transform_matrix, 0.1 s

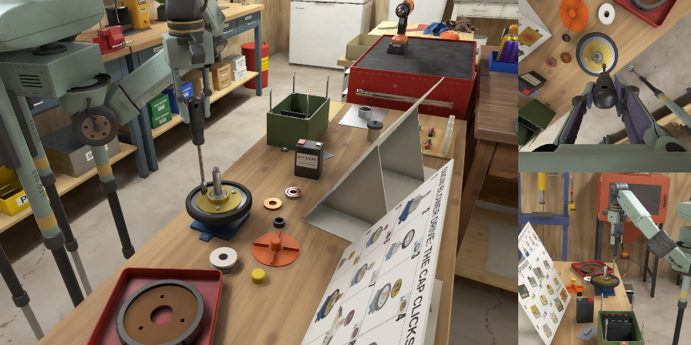R 568 -125 281, 0 0 -100, -83 -56 1, 31. Base. Camera 856 -794 570, -20 83 -53, 98 22 -2
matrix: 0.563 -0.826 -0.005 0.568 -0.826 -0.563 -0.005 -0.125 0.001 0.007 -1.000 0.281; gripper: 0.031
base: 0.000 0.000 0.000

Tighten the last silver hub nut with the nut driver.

matrix: 0.075 -0.997 -0.013 0.566 -0.997 -0.075 -0.007 -0.126 0.006 0.014 -1.000 0.278; gripper: 0.022
